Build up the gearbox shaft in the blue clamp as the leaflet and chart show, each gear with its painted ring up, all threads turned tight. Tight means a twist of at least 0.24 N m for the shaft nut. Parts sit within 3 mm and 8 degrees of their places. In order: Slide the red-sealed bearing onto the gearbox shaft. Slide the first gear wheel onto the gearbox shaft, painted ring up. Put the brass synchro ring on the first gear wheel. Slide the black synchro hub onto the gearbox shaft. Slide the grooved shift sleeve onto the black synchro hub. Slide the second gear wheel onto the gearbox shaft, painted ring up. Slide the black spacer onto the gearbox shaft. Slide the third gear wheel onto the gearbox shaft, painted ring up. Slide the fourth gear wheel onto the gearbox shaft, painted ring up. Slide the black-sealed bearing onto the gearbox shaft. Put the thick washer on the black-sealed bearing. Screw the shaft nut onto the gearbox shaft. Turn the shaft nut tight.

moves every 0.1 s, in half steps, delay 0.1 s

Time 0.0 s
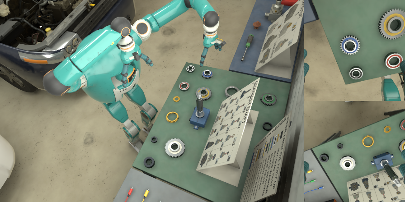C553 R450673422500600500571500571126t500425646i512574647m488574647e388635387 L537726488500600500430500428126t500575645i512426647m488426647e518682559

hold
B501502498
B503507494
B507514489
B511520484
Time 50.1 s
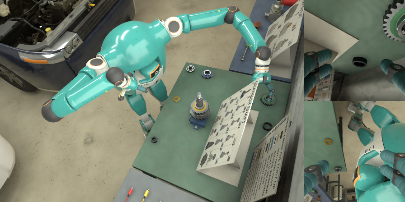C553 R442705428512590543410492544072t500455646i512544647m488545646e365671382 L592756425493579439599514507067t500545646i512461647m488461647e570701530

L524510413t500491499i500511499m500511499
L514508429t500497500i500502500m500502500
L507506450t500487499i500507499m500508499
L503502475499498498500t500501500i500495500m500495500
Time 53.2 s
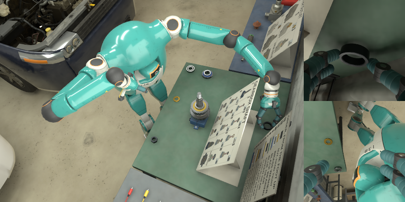C553 R442706428512590543410492543072t500455646i512544647m488545646e365671382 L596763397494579439599513507041t500526647i512472649m488463646e567711500

L500404500
L499392498
L497394500
L497392500
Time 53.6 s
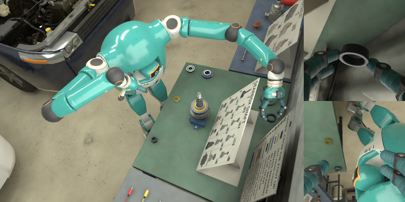C553 R442706428512590543410492543072t500455646i512544647m488545646e365671382 L596744397494579439599513507041t500526647i512472649m488463646e568704501

L497392500
L496392498
L493394498500502500500
L486396498500504500500
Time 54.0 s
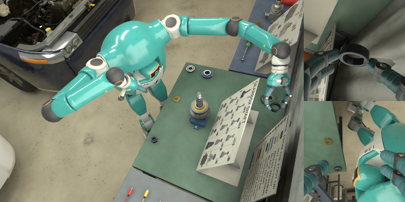C553 R442706428512590543410492543072t500455646i512544647m488545646e365671382 L595721397494579439599513507041t500526647i512472649m488463646e568693500

L478398497500508500500
L460406498500512500500
L443420501500514500500
L422446507500516500500
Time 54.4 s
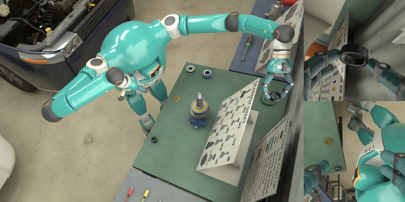C553 R442706428512590543410492543072t500455646i512544647m488545646e365671382 L588700397490579440599513500041t500526647i512472649m488463646e566683496

L406472512500518500500
L398496518501520502500
L397508523501520502500
L399514527501520502500
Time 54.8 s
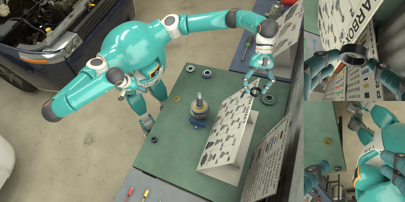C553 R442706428512589543410492543072t500455646i512544647m488545646e365671382 L568695401482579442598513487041t500526647i512472649m488463646e567681500

L399516527498520501500
L399520529500522503500e505504526
L402522533501522502500
L403522534501520502500
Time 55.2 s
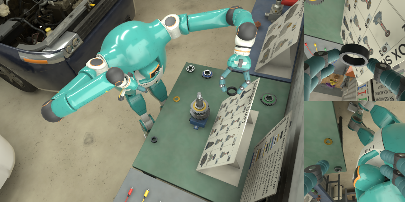C553 R442705428513590543410492544072t500455646i512544647m488545646e365671382 L543699408473579445595512471041t500526647i512472649m488463646e569683508

L403524534501518502500
L403524531501516502500
L408524528500514500500
L426522522500512500500
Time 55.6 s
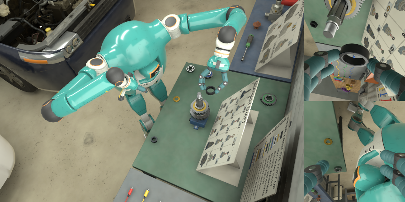C553 R442706428512590543410492543072t500455646i512544647m488545646e365671382 L523704416467579449591512460041t500526647i512472649m488463646e569684510

L448518515501508502500
L473510508
hold
hold
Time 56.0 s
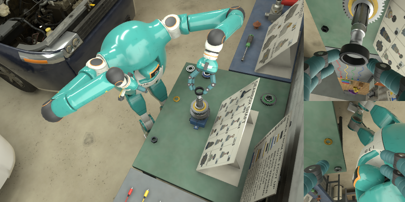C553 R442706428512590543410492543072t500455646i512544647m488545646e365671382 L516707418465579450589513457041t500526647i512472649m488463646e569685510

hold
L501510502498502504500
L502530503494502509500
L502544503494500509500
L501550502
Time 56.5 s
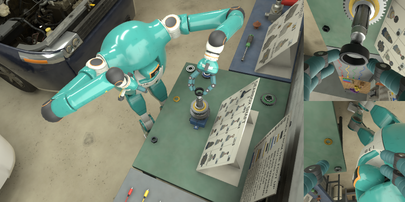C553 R442706428513590543410492543072t500455646i512544647m488545646e365671382 L516710418462577450589515456041t500526647i512472649m488463646e570687512

L500546500498500501500
L498534501
L498532501
L500544500
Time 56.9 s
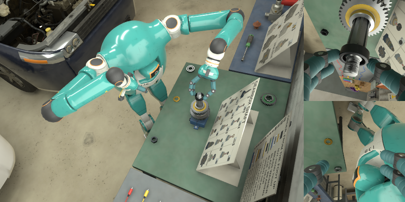C553 R442706428512590543410492543072t500455646i512544647m488545646e365671382 L516719418460576448588516456041t500526647i512472649m488463646e570692515

L500554500
L501554502
L501542502
L501528502
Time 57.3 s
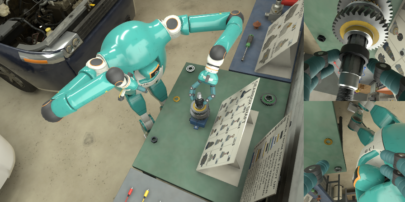C553 R442706428513590543410492543072t500455646i512544647m488545646e365671382 L516730418460576448588516456041t500526647i512472649m488463646e571696516

L500516500
hold
hold
hold
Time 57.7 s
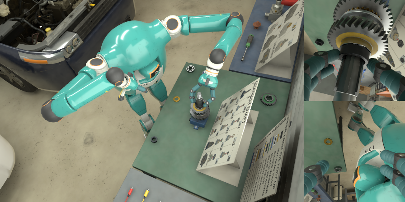C553 R442706428512590543410492543072t500455646i512544647m488545646e365671382 L516734418460576448588516456041t500526646i512472649m488463646e571698516

L501498502t500497499i500506499
Lt500499500i500501500
L501498502t500501500i500498500m500498500
L504496505t500503500i500497500m500497500
L513494520500498500500t500504500i500496499m500495500
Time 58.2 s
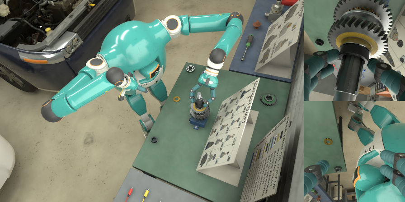C553 R442706428512590543410492543072t500455646i512544647m488545646e365671382 L516733419460576448588516456045t500528647i512470650m488462646e571697517

L526492538502496499500t500510499i500491498m500492500
L545492556506490495500t500516499i500484497m500484500
L561496567512484493500t500522499i500479498m500478500
L572502568516480491500t500520499i500481498m500480500
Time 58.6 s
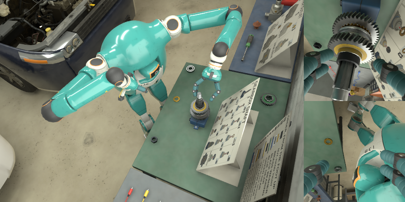C553 R442706428513589543410492543072t500455646i512544647m488545646e365671382 L526732429467579449592515463074t500543646i512456647m488447647e570691530

L577506564517478489500i500488499m500489500
L581508556518478491500m500499500
L582512548521476491500m500504500
L582516541521476491500m500506500
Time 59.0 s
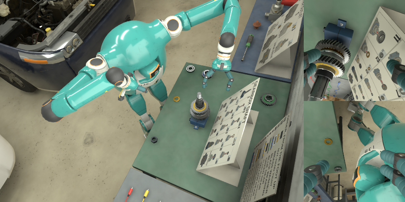C553 R442706428513589543410492543072t500455646i512544647m488545646e365671382 L541733441479586454597513479097t500555645i512445647m488437647e568684540

L581520534521476491500m500507500
L582522525521474491500
L583524517521474494500
L584524511522476496500
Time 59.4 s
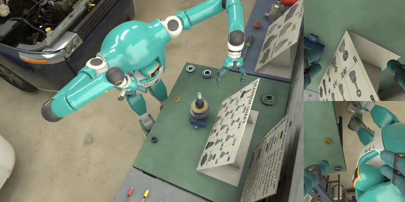C553 R442706428513590543410492544072t500455646i512544647m488545646e365671382 L559738447492593465600508499094t500556645i512445647m488444647e567682543

L585528506522476496500e514520462
L586530497522476496500e514522452
L589532488520474497500
L591536481522474499500
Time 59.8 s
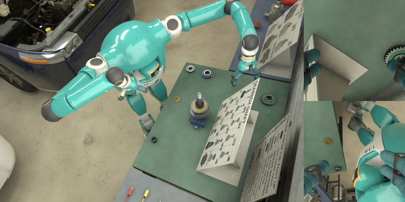C553 R442706428513590543410492543072t500455646i512544647m488545646e365671382 L581745447499598482598505521094t500556645i512445647m488445647e570688532

L593538474522476499500
L593538467517478499500
L587538466516482501500
L568530471513486500500
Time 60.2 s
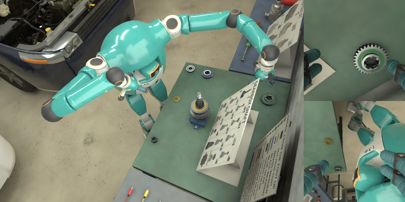C553 R442706428512590543410492543072t500455646i512544647m488545646e365671382 L600753441499600496593502537094t500556645i512445647m488445647e570696512

L547520476509490498500
L526510488
hold
hold
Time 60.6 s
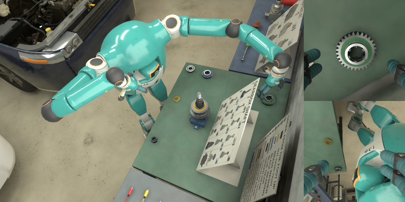C553 R442706428512590543410492543072t500455646i512544647m488545646e365671382 L606756438499600500591500541094t500556645i512445647m488445647e569698503

hold
L503524500
L506546501
L507552502
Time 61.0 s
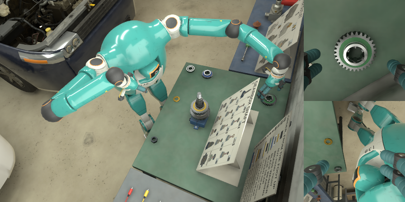C553 R442706428513590543410492543072t500455646i512544647m488545646e365671382 L607760438500600500591500541094t500556645i512445647m488445647e569699503

L504542499
L500532500
L500522500
hold
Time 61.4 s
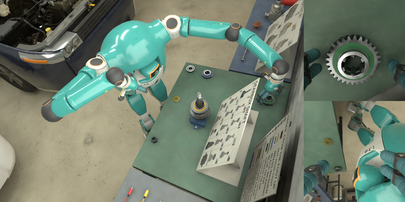C553 R442706428512590543410492543072t500455646i512544647m488545646e365671382 L607768438500600500591500541094t500556645i512445647m488445647e568703502

hold
L500500500
hold
Lt500497500i500504500m500504500
Lt500490500i500512500m500512500
Lt500490500i500512500
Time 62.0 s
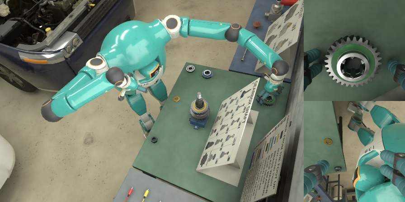C553 R442706428512590543410492543072t500455646i512544647m488545646e365671382 L607769438500600500591500541091t500555645i512446646m488447647e568704502

Lt500491500i500510500m500510500
Lt500494500m500499500
Lt500502501m500504500
Lt500491500i500512499m500512499
Lt500479498i500520498m500522498
